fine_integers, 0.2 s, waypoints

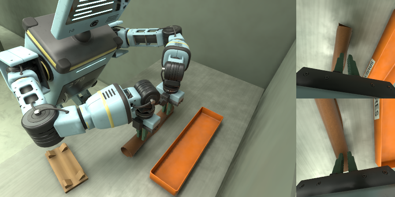R 556 -98 61, -1 -1 -100, 100 1 -1, 13. L 554 83 62, -1 0 -100, 100 0 -1, 13. Base. Camera 830 -510 667, -41 64 -64, 80 59 8
55614,-9838,6137,22133,22252,-196,1272,55387,8295,6220,-22153,-22176,30,1288,0,0,0

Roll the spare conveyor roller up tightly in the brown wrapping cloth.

52814,-9817,6238,22111,22244,-168,1272,52569,8331,6350,-22168,-22185,-3,1288,0,-12,-1
